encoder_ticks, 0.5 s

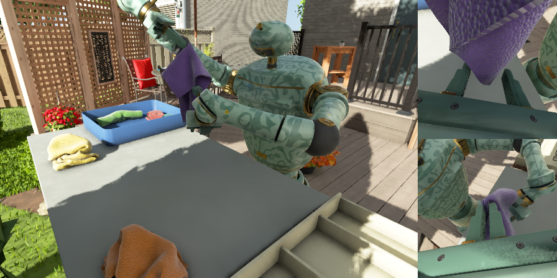R joints 141 15 -88 40 -85 155 -137, 524 -75 1208, -49 61 -63, 78 63 0, 8. L joints 103 28 -76 92 155 -85 145, 497 -18 934, -39 -70 -60, -87 49 0, 50. Torso joints 150. Base. Camera 975 620 1232, -58 -72 -39, -78 62 1
3647,2220,1047,2501,1084,3812,485,8,3226,2369,1178,3092,3811,1078,3694,50,150,0,0,2048

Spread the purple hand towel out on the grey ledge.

3647,2220,1047,2501,1084,3813,484,7,3225,2363,1176,3091,3807,1083,3695,40,150,0,0,2048
